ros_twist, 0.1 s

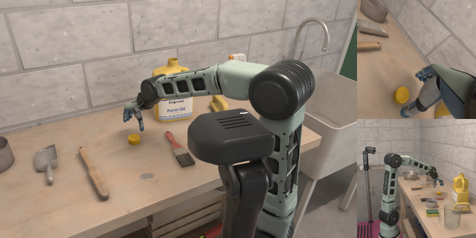R 785 150 975, 5 3 -100, 92 38 6, 73, tips 13 -3 104, 18 82 106, 3 82 105, -10 83 102, -24 83 89. Camera -75 411 1560, 75 -39 -54, -46 -89 1

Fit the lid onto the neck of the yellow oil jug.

twist: {linear: {x: 0.017, y: 0.010, z: -0.081}, angular: {x: -0.04, y: 0.13, z: -0.01}}
gripper: {position: 0.073}
thumb: {thumb_x: 0.000, thumb_y: 0.000, thumb_z: 0.000}
index: {index_x: 0.000, index_y: 0.000, index_z: 0.000}
middle: {middle_x: 0.000, middle_y: 0.000, middle_z: 0.000}
ring: {ring_x: 0.000, ring_y: 0.000, ring_z: 0.000}
little: {little_x: 0.000, little_y: 0.000, little_z: 0.000}
